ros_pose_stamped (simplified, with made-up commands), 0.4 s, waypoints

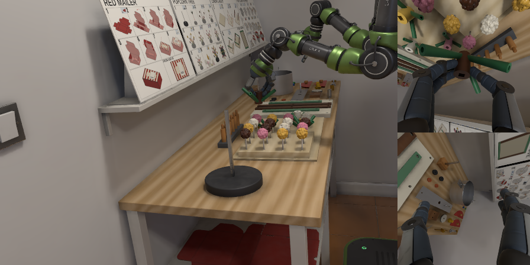R 458 -507 308, 68 -52 -52, 41 -31 86, 126, tips 0 -75 146, 12 74 147, -12 74 147. L 544 55 200, 27 -37 -89, 78 63 -3, 20, tips 0 18 143, 12 -19 146, -12 -20 146. Base. Camera 191 1496 507, 38 -88 -29, -92 -36 -12
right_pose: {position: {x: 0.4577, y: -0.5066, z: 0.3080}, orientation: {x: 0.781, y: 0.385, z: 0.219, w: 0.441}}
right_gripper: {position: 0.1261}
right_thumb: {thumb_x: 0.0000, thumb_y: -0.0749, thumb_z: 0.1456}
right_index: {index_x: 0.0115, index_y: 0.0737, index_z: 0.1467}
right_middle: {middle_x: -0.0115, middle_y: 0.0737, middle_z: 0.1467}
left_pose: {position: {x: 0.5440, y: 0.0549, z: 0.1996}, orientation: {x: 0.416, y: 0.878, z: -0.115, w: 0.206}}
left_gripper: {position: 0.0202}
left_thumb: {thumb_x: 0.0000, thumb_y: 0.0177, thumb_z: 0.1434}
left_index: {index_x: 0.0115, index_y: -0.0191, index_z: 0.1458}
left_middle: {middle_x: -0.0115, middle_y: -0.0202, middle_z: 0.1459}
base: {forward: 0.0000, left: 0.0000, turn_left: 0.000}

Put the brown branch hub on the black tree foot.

right_pose: {position: {x: 0.4577, y: -0.5064, z: 0.3081}, orientation: {x: 0.781, y: 0.385, z: 0.219, w: 0.440}}
right_index: {index_x: 0.0115, index_y: 0.0736, index_z: 0.1468}
right_middle: {middle_x: -0.0115, middle_y: 0.0736, middle_z: 0.1468}
left_pose: {position: {x: 0.5426, y: 0.2174, z: 0.2549}, orientation: {x: 0.247, y: 0.942, z: -0.081, w: 0.214}}
left_gripper: {position: 0.0054}
left_thumb: {thumb_x: 0.0000, thumb_y: -0.0039, thumb_z: 0.1336}
left_index: {index_x: 0.0115, index_y: 0.0003, index_z: 0.1386}
left_middle: {middle_x: -0.0115, middle_y: 0.0014, middle_z: 0.1378}
base: {forward: 0.0000, left: 0.0001, turn_left: 0.000}
